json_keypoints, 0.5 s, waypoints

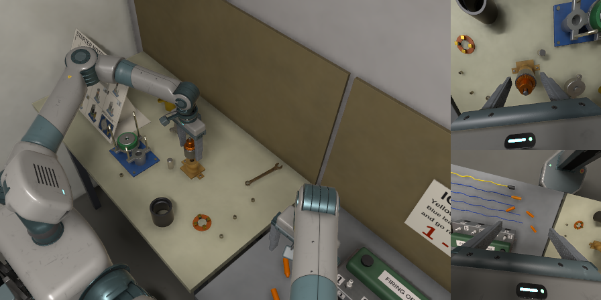R 424 -429 317, 0 0 -100, 0 100 0, 128. L 600 146 115, 0 0 -100, 7 100 0, 79. Base. Camera 11 -585 1202, 47 45 -76, 69 -72 1
{"right": {"points": [423.8, -429.6, 436.7, 423.6, -503.3, 316.5, 423.5, -355.3, 316.8]}, "left": {"points": [600.0, 145.8, 235.0, 603.5, 195.6, 115.0, 596.5, 96.4, 114.9]}, "base": [0.0, 0.0, 0.000]}

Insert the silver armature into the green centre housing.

{"right": {"points": [423.7, -429.5, 436.7, 423.5, -503.4, 316.6, 423.5, -355.4, 316.7]}, "left": {"points": [599.1, 145.4, 233.8, 602.1, 178.0, 114.0, 597.6, 114.2, 113.6]}, "base": [0.0, 0.0, -0.001]}
